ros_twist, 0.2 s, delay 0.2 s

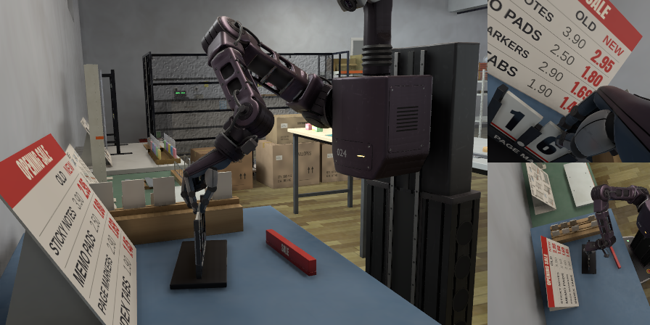R 489 -28 119, 9 0 -100, 87 -49 8, 0, tips 13 34 104, 21 44 106, 6 45 105, -9 36 47, -18 35 42. Base. Camera 827 753 355, -48 -86 -17, -87 50 -3

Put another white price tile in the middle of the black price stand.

twist: {linear: {x: 0.000, y: 0.000, z: 0.000}, angular: {x: 0.00, y: 0.00, z: 0.00}}
gripper: {position: 0.016}
thumb: {thumb_x: -0.001, thumb_y: -0.035, thumb_z: 0.001}
index: {index_x: 0.005, index_y: 0.054, index_z: 0.001}
middle: {middle_x: -0.001, middle_y: 0.043, middle_z: 0.001}
ring: {ring_x: 0.001, ring_y: -0.001, ring_z: 0.016}
little: {little_x: -0.002, little_y: -0.005, little_z: 0.015}
cmd_vel: {linear: {x: 0.000, y: 0.000}, angular: {z: 0.00}}
